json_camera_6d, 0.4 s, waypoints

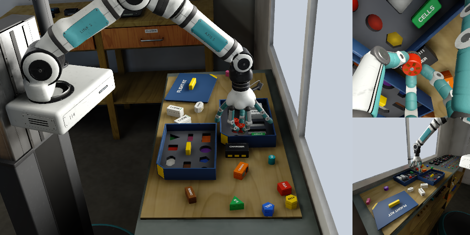R 230 27 1477, 8 86 51, -23 52 -82, 25, tips 0 -19 147, 100 -32 140, 13 17 146, -12 17 147, -90 -29 145. Base. Camera 1708, -8 -85 -52
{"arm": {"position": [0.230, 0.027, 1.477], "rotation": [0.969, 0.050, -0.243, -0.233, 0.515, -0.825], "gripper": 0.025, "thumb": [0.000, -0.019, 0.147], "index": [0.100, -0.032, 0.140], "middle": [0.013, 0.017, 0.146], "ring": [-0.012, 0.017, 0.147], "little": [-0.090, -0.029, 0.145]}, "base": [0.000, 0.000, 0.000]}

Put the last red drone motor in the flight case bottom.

{"arm": {"position": [0.223, 0.007, 1.555], "rotation": [0.967, 0.056, -0.249, -0.241, 0.514, -0.823], "gripper": 0.010, "thumb": [0.000, -0.005, 0.140], "index": [0.100, -0.033, 0.140], "middle": [0.005, 0.007, 0.140], "ring": [-0.004, 0.006, 0.140], "little": [-0.089, -0.029, 0.145]}, "base": [0.000, 0.000, 0.000]}
